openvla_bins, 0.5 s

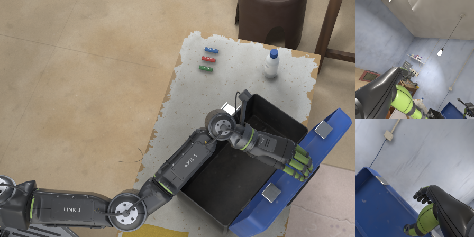R 281 113 1342, 48 54 69, 80 5 -60, 70, tips 15 4 124, 21 89 126, 4 90 125, -12 90 122, -28 92 108. L -614 -244 1439, 96 29 -6, -29 95 -8, 96, tips 15 12 123, 21 -106 124, 4 -106 125, -13 -107 122, -28 -104 102. Camera 1586, -5 -48 -88

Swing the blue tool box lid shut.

140 137 139 125 128 129 187 128 128 128 128 128 128 128 128 128 128 128 128 128 128 128 128 128 128 128 128 128 255 128 128 128 128 128 128 128 128 128 128 128 128 128 128 128
